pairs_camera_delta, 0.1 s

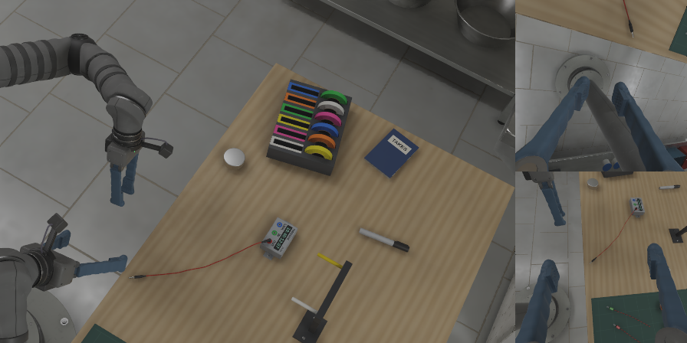R -325 157 1518, 40 -8 91, 88 32 -36, 124. L -316 52 1805, -17 78 61, -34 54 -77, 33. Camera 2615, 12 -50 -86

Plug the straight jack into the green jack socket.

R: position x=+0 y=+0 z=+0 rotation rx=+0.1 ry=+0.0 rz=-0.1 | L: position x=+12 y=+43 z=+3 rotation rx=+6.9 ry=-10.1 rz=-0.1 grip=-5
